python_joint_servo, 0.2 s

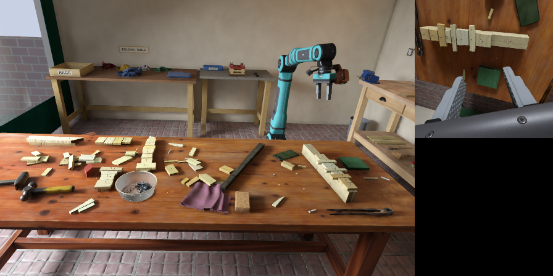R joints -2 -8 87 6 90 -110, 597 43 1165, 19 11 -98, -90 -37 -22, 55. Base. Camera 1915 -575 1543, -90 1 -44, 0 100 4
arm.servo_j([-0.036, -0.138, 1.516, 0.106, 1.564, -1.915])
arm.gripper.move(0.055)
base.move(0.000, 0.000, 0.000)

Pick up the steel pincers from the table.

arm.servo_j([-0.018, 0.005, 1.439, 0.073, 1.533, -1.852])
